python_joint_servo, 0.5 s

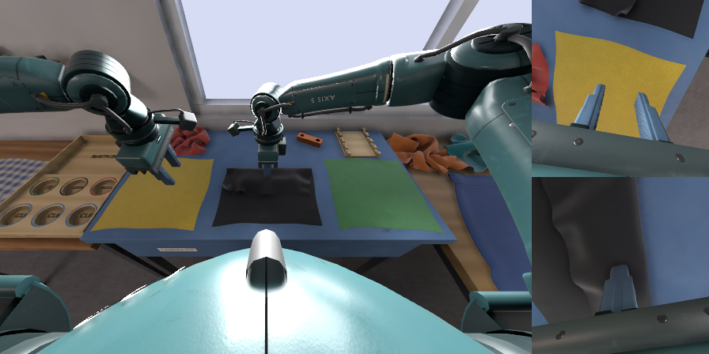R joints 104 11 -112 88 -75 71 -19, 461 -4 829, 1 0 -100, 100 0 1, 0. L joints 123 57 -116 127 -84 78 -24, 387 219 909, 17 1 -99, -99 1 -17, 40. Torso joints 285. Base. Head 0 49. Camera 107 0 1210, 66 0 -75, 0 -100 0
right.servo_j([1.813, 0.193, -1.957, 1.529, -1.310, 1.247, -0.324])
right.gripper.move(0.000)
left.servo_j([2.141, 0.996, -2.018, 2.219, -1.463, 1.365, -0.413])
left.gripper.move(0.040)
torso.move(0.285)
base.move(0.000, 0.000, 0.000)
head.move(0.002, 0.851)

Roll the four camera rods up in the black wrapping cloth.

right.servo_j([1.800, 0.181, -1.955, 1.477, -1.307, 1.256, -0.361])
